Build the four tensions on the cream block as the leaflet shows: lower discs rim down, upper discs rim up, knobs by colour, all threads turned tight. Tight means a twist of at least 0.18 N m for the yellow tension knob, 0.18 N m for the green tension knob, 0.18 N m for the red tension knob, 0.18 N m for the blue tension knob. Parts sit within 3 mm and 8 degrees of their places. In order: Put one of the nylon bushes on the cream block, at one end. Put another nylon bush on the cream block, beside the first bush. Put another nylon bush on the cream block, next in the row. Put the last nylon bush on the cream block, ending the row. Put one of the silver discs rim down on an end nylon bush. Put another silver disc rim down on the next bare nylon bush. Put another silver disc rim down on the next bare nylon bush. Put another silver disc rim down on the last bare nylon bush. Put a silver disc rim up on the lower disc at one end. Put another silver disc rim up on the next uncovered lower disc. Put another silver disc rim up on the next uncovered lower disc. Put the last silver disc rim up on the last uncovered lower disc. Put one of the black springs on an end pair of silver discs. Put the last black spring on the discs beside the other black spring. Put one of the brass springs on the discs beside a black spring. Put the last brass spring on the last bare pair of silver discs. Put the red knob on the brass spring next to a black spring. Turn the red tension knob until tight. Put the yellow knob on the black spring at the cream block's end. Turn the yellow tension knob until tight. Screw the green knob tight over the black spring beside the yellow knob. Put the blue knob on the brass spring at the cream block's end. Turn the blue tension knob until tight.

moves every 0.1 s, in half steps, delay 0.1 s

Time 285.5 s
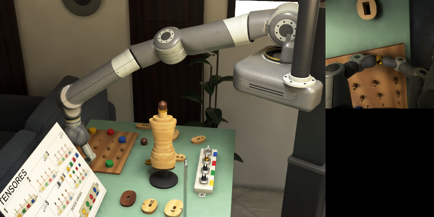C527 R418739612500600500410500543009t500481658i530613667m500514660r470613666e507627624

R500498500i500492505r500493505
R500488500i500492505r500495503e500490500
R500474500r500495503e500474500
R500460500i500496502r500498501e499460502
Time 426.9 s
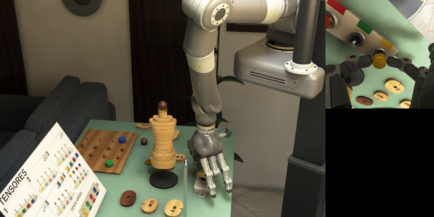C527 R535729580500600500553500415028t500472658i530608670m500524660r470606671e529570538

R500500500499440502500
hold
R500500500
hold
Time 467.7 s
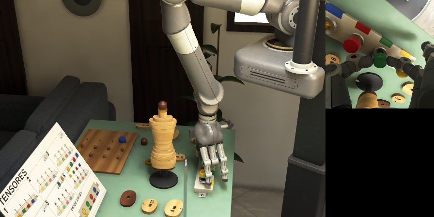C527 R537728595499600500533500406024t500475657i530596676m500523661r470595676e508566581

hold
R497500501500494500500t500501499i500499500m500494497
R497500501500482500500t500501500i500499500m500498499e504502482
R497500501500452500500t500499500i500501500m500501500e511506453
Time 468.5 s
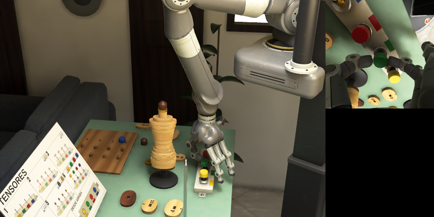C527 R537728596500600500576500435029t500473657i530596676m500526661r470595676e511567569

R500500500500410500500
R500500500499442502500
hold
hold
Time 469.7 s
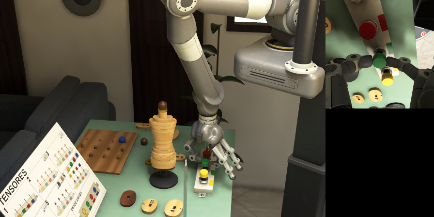C527 R537728595500600500581500442023t500475657i530615665m500522659r470614665e512568566

R501498503498588499500t500507498i500492505m500489496r500492505
R502498501498554499500t500505498i500492505m500491496r500492505
R500498500i500492505m500492497r500492505
Rt500503498i500492505m500493497r500492504
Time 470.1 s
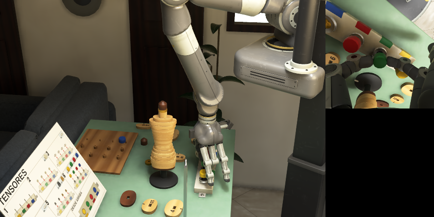C527 R537728595500600500533500406024t500475657i530606671m500523660r470606671e508566579

Rt500502499i500494503m500495498r500493504
Rt500502499i500498501m500496498r500497501
R502500501500494500500t500501500i500502499m500499500r500502499
R502500501500484500500t500499500i500504498m500501500r500504498e506502470
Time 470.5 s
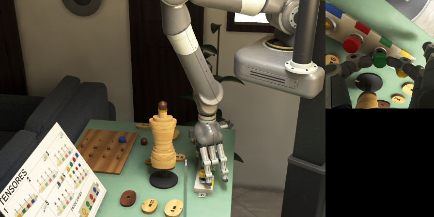C527 R537728595500600500533500406025t500475657i530598675m500523660r470598675e508566579

R500500500500454500500t500498500m500502500r500504498
R500500500500424500500t500498500
R500500500500410500500
R500500500500406500500t500499500
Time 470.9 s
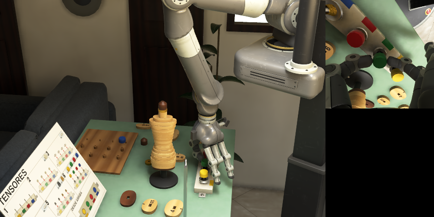C527 R537728595500600500563500422028t500473658i530601674m500525660r470601673e510567570

R500500500501406503500
R500500500501410503500
R500500500500444500500i500503498m500501500r500503498
R500500500500482500500
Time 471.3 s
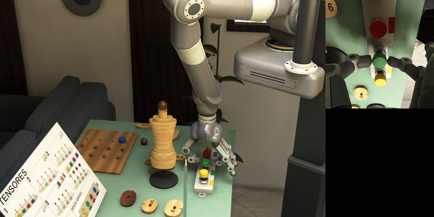C527 R537728595500600500599500484029t500472658i530602673m500525660r470602673e517572554

hold
hold
R500500500500506500500t500504500i500520485m500496499r500520486
R501500503500518500500t500503499i500519487m500494498r500518487
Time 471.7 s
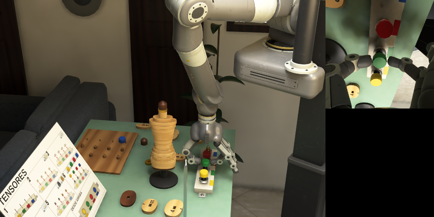C527 R537728595500600500600500492030t500472658i530604672m500526660r470605671e518572552

R501500503500548500500t500508497i500510493m500487494r500510493
R502500501500578500500t500510496i500493505m500484492r500493505
R500498500500594500500i500492506r500492506
R500498500500596500500i500492506m500486494r500492506
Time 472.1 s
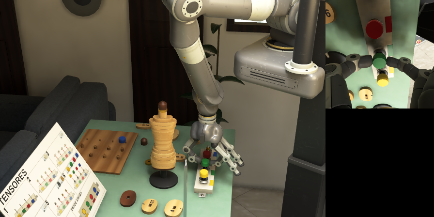C527 R537728595500600500591500458024t500474657i530618662m500522659r470618662e514570559

R500498500500594500500i500492505m500487494r500492505
R500498500498586499500t500507497i500492505m500488495r500492505
R500498500498552499500i500492505m500490496r500492505
R500498500500516500500t500505497i500492505m500491496r500492505
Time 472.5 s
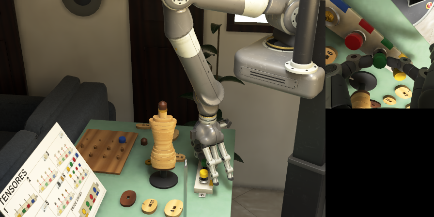C527 R537728595500600500540500408024t500475658i530608669m500522659r470608669e509567574

R500500500500502500500t500505498i500492505m500492497r500492504
Rt500503498i500493503m500494497r500492504
Rt500502499i500497501m500497499r500495502
R500498500500498500500t500501499i500501499m500498499r500501500
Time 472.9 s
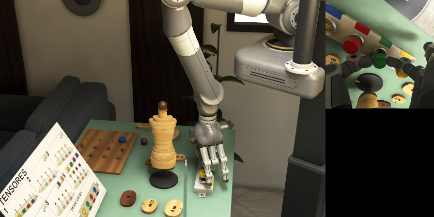C527 R537728595500600500533500405025t500475658i530599675m500523660r470599674e509566576

R500498500500494500500t500501500i500503499m500499500e505502487
R500500500500484500500t500499500m500499500e508506471
R500500500500456500500t500498500m500501500e515510446
R500500500500426500500
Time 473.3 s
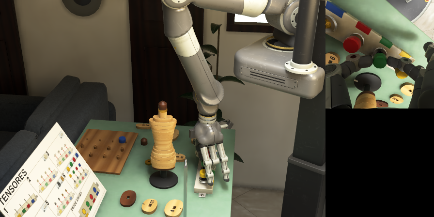C527 R537728595500600500538500408026t500474658i530600674m500524660r470600674e509567573

R500500500500412500500
R502500501502408501500
R500500500501406503500
R500500500499410502500
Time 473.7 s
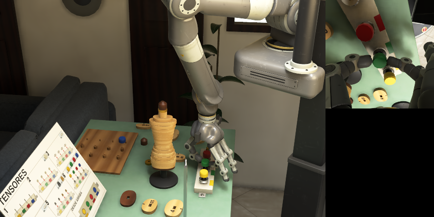C527 R537728596500600500586500449029t500472658i530600674m500525660r470600674e515570558

R500500500500440500500
R500500500500478500500
hold
hold
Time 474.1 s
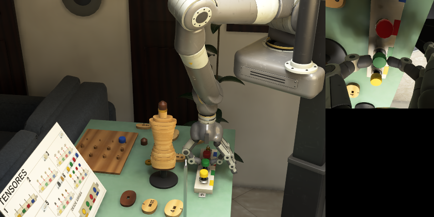C527 R537728595500600499600500492029t500472658i530600674m500525660r470600674e520574548

R502500501502506501500t500502500i500524483m500499500r500525483
R502500501502516501500t500504499i500522485m500495498r500522485
R500500500500548500500t500506498i500512492m500492496r500512492
R501500503500580500500t500508497i500494504m500488495
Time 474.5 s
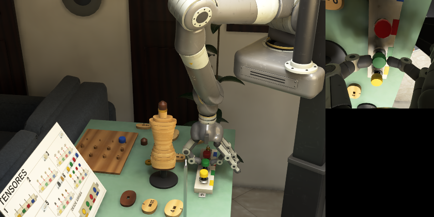C527 R537728595500600500599500486028t500473658i530616664m500524660r470617664e520574548

R501500503500594500500t500508497i500492506m500489495r500495504
R502498501498594499500t500508497i500492505m500488495r500497502
R501498503498594499500i500492505m500489495r500498501
R501500503500588500500i500492505r500498501
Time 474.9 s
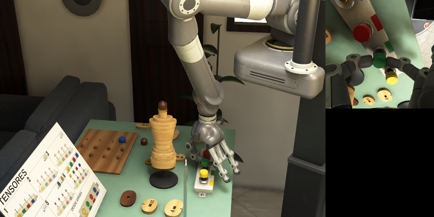C527 R537728595499600500569500428024t500475657i530612667m500522659r470611668e513569563

R502500501500554500500t500507497i500492505m500490496
R502498501t500505498i500492505m500491497r500502498
Ri500492504m500492497
Rt500504498m500493497
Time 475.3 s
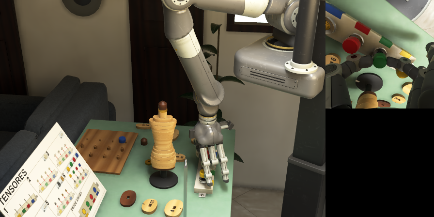C527 R537728595499600500533500406024t500475657i530602673m500522659r470604673e510567572

Rt500503499i500498501m500495498r500504497
R502500501500494500500t500501499i500502499m500498499r500502499e503502492
R502500501500484500500t500499500i500504498m500501500r500502499e508504473
R502500501500458500500t500498500m500502500e517510447
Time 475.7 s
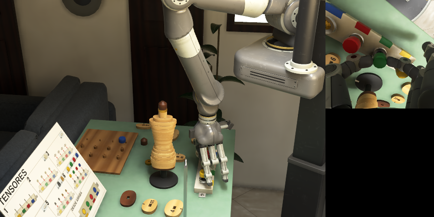C527 R537728595500600500535500406025t500475658i530598675m500523660r470601674e510567571

R502500501500430500500t500498500i500502499
R500500500500414500500
R498500499500408500500i500503498r500503498
R498500499500406500500
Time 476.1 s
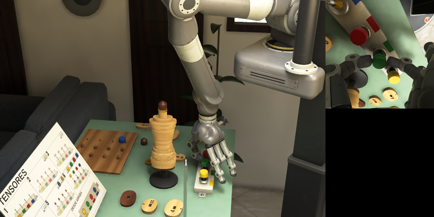C527 R537728596500600500574500432029t500473658i530601674m500525660r470604673e514570559

R500500500499408502500i500503499
R500500500499436502500e532524439
R502500501502474501500
hold
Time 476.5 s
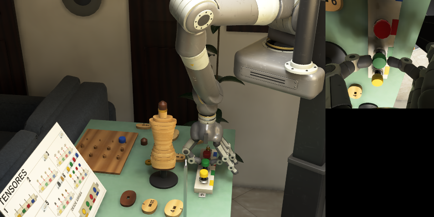C527 R537728596500600499599500490029t500472658i530604672m500525660r470604673e521575545

hold
R500500500499508502500i500512491m500499500r500509494
R500500500500518500500t500502499i500520485m500497499r500520484
R500500500500548500500t500506498i500514490m500491496r500517487
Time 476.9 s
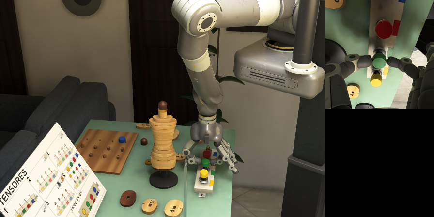C527 R537728595500600500600500490029t500472658i530605671m500525660r470605672e522576544

R500500500500580500500t500510496i500501499m500485493r500508494
R500500500500592500500t500512495i500492506m500483492r500499501
R500498500500594500500t500510496m500485493r500495504
R500498500498594499500i500492505m500486494r500493505
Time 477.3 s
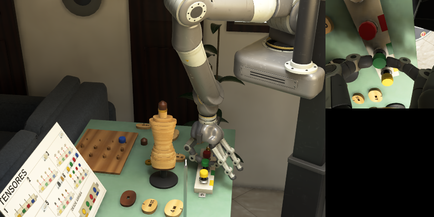C527 R537728595500600500581500442023t500475657i530616664m500522659r470617664e516572555

R500498500498588499500t500508497i500492505m500487495r500494504
R500498500498554499500t500507497i500492505m500489495r500496503
R502498501t500506498i500492505m500491496r500496503
Rt500504498i500492505m500492496r500495503
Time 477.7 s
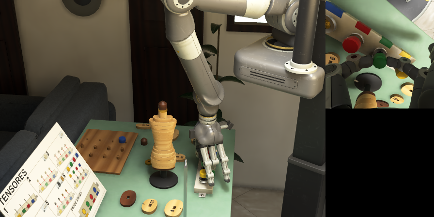C527 R537728595499600500533500406023t500475657i530606670m500522659r470610669e511568568

Ri500492504m500494497r500498501
Rt500502499i500496502m500495498
R500498500500494500500t500501500i500502499m500498500r500503498
R500498500500484500500t500499500i500505497m500501500
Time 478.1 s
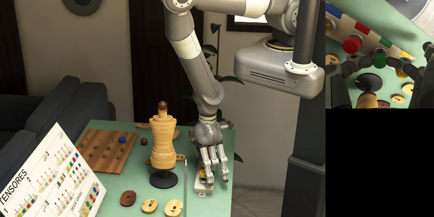C527 R537728595500600499533500406024t500475657i530598675m500523660r470606671e510568569

R500500500500452500500t500498500m500501500r500501500
R500500500500420500500m500501499
R500500500502408501500
R500500500502406501500i500501500
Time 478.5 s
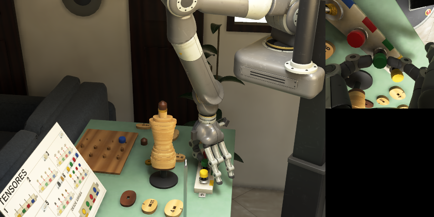C527 R537728595500600499564499423028t500473658i530602673m500525660r470609670e513569562

R500500500500406500500
R500500500499412502500
R500500500499448502500
R500500500500484500500
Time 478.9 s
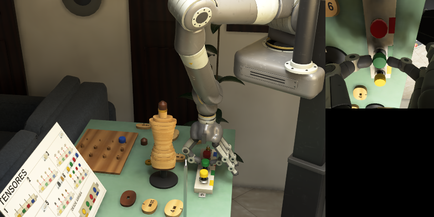C527 R537728595500600500599500485029t500473657i530603672m500525660r470608670e521575546

hold
hold
R503500499502506501500t500503500i500522484m500497500r500517487
R503500499502518501500t500505499i500519487m500493498r500515488
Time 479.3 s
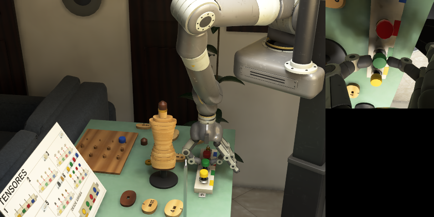C527 R537728595500600499600500492029t500472657i530603672m500525660r470608670e522576545

R502500501500548500500t500509496i500509494m500486494r500509493
R501500503500580500500t500512494i500494504m500483491r500497502
R499500502500592500500t500511495i500492506m500486493r500493505
R502498501500594500500t500510496i500492506r500493505
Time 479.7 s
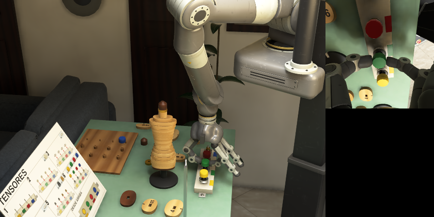C527 R537728595500600500590500457024t500474657i530617663m500521659r470617663e518573552

R502496501498596499500t500508497i500492505m500488495r500496503
R502498501498588499500i500492505m500489496
R501498503500552500500t500507498i500493504m500491497r500501499
R502498501500516500500t500505498i500492504m500492497
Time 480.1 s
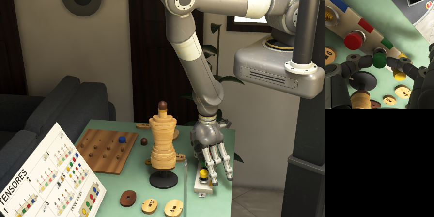C527 R537728595500600500540500408023t500475657i530607670m500522659r470608671e511568567

Rt500504499i500493504m500493497
Rt500503498i500494503m500495497r500497502
Rt500502499m500496498r500497502
R502500501500494500500t500501500i500501499m500498500r500499501
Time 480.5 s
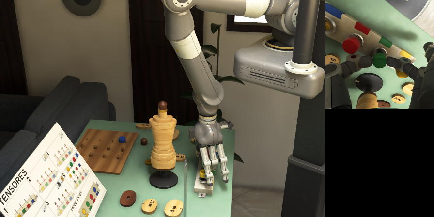C527 R537728595500600500533500406024t500475658i530599674m500523660r470608670e511568569

R502500501500482500500t500499500i500503498m500500501r500501499
R502500501500452500500t500498500m500502500
R502500501500420500500t500498500r500501499
R500500500500406500500
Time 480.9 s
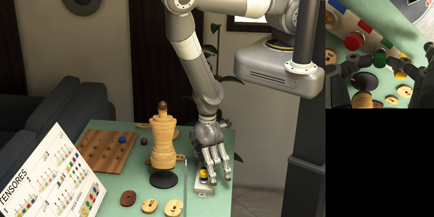C527 R537728595500600500550500413027t500473658i530600673m500524661r470606671e512568565

R498500499499406502500t500499500e535524419
R498500499499406502500
R500500500502414501500
R500500500502448501500
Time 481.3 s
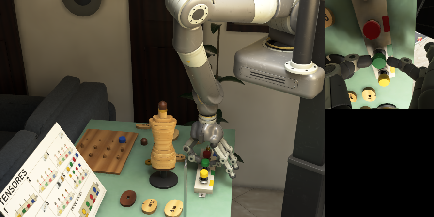C527 R537728595500600499595500469029t500472658i530601673m500525660r470607670e519574549

hold
R499500502499498502500
hold
Ri500508496r500506496
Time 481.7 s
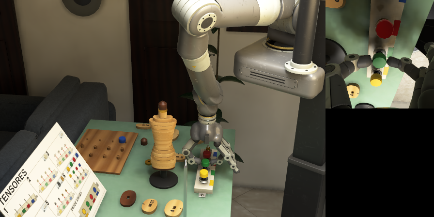C527 R537728595500600500600500492029t500472658i530601673m500525660r470607670e522576544

R502500501500502500500t500504500i500524484m500497500r500518486
R502500501500506500500t500504499i500521486m500495498r500515488
R501500498500516500500t500508497i500508494m500489495r500505496
R501500498500548500500t500511495i500495503m500484492r500493505
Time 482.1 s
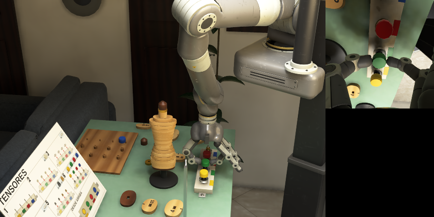C527 R537728595499600500600500490027t500473658i530619662m500523660r470620661e522576544

R500500500500580500500i500492506r500492506
R502498501498594499500i500492506m500486494r500492506
R502498501498594499500t500509497i500492505m500488495r500492505
R500498500501594498500t500508497i500492505m500489496r500492505
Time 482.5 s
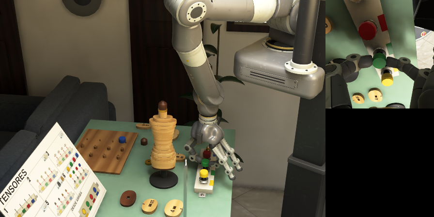C527 R537728595499600500581500441023t500474657i530614666m500522659r470614666e516572555

R500498500501588498500t500507497i500492505m500491496r500492505
R502500501498552499500t500506498i500492505m500492497r500492505
R502500501498516499500t500504498i500492505m500493497r500492505
Ri500493504m500494497r500492504
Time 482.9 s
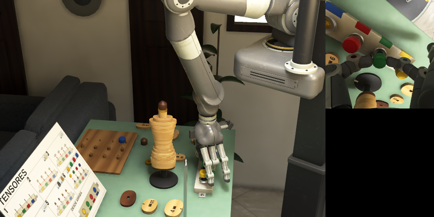C527 R537728595500600500534500406024t500475658i530604672m500522659r470604671e511568568

Rm500495498
R502500501500498500500t500503499i500498501m500496499r500498501
R500500500500494500500t500501500i500501499m500498500r500502499
R500500500500484500500t500499500i500502499m500501500r500504498
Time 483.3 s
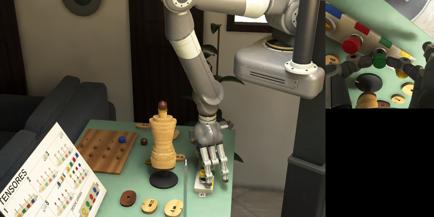C527 R537728595500600500533500406025t500474658i530598675m500523660r470597675e510568569

R500500500500452500500t500498500m500502500r500503499
R500500500500420500500t500498500i500502499e528522427
R500500500501408503500
R501500498501406503500
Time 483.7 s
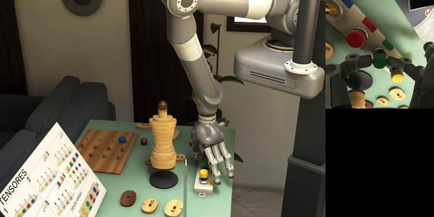C527 R537728596501600499564499423028t500473658i530600674m500525660r470601674e513570561

R502500501500406500500
R500500500500412500500
R500500500499446502500
hold
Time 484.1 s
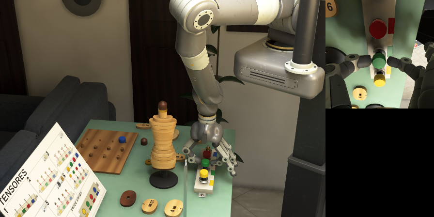C527 R537728595500600500599499484029t500472658i530600674m500525660r470601674e522576545

hold
Rt500500499
Rt500504500i500524483m500497500r500524483
R500500500502506501500t500504499i500523484m500496499r500522484
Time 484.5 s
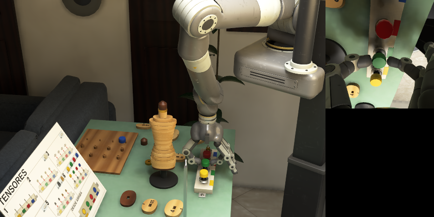C527 R537728595500600499600500492029t500472658i530600674m500525660r470601674e523577543

R500500500500516500500t500508498i500514491m500490496r500513491
R502500501500548500500t500510495i500494504m500487493r500497502
R502500501500580500500t500509496i500492506m500488494r500492506
R502498501500592500500i500492506m500489495r500492506
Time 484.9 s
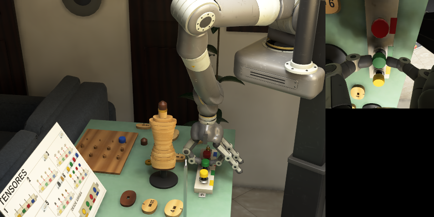C527 R537728595499600500596500474024t500474658i530619662m500522659r470618662e521575546

R502498501501594498500i500492505m500490496r500492505
R502498501499594497500t500507497i500492505m500491496r500492505
R502498501498588499500t500506498i500492505m500492497r500492505
R502498501500554500500t500505498i500492505m500494497r500492505
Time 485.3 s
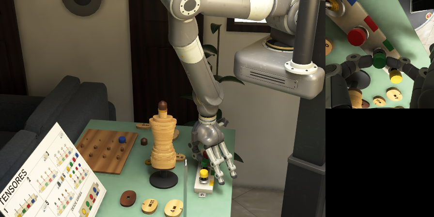C527 R537729595500600500555500416023t500475657i530608670m500522659r470608669e513569562

Ri500492504m500494498r500492505
R502498501t500504499m500495498r500493503
Rt500503499r500496502
Rt500502499i500499501m500497499r500499500
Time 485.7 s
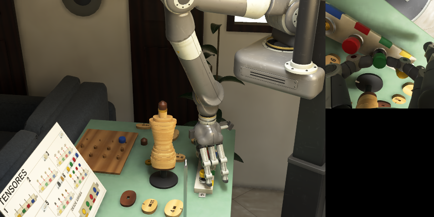C527 R537728595500600500532500405024t500475658i530598675m500522660r470599675e511568568

R502500501500492500500t500501499i500501500m500498499r500502499
R502500501500482500500t500499500m500501500r500503499
R502500501500450500500t500498500i500501499m500502500
R502500501499418502500t500498500r500501500
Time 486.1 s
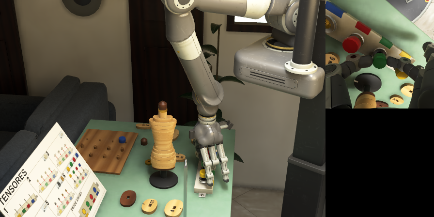C527 R537728595500600500538500407026t500474658i530599675m500523660r470599674e511568567

R500498500499406502500
R498498499500406500500
R498500499500406500500
R500502500500412500500
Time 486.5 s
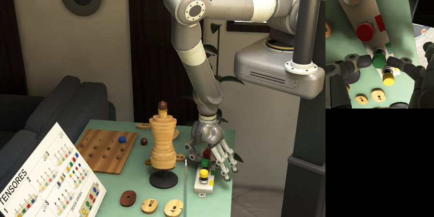C527 R537728595500600500587500451029t500472658i530599674m500525660r470600674e517572553

R501500498501446503500
hold
R501500503500500500500
hold
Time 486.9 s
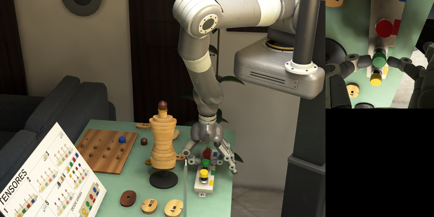C527 R537728595499600500600501492029t500472658i530599674m500525660r470600674e523576543

R500500500
Rt500502500i500526483r500524483
R500500500500506500500t500504499i500524484m500495498r500523484
R500500500500516500500t500508497i500514491m500490495r500513491
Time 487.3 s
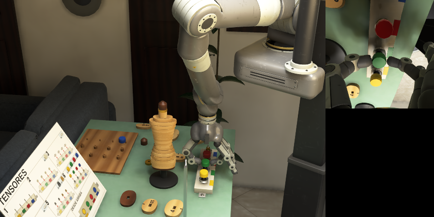C527 R537728595500600500600500492029t500472658i530603672m500525660r470604672e522576544

R500500500500548500500t500511496i500495504m500485493r500498501
R500500500500580500500t500510495i500492506m500486493r500493506
R500498500500592500500t500510496i500492506m500486494r500492506
R502498501500594500500t500509496i500492505m500487495r500492505
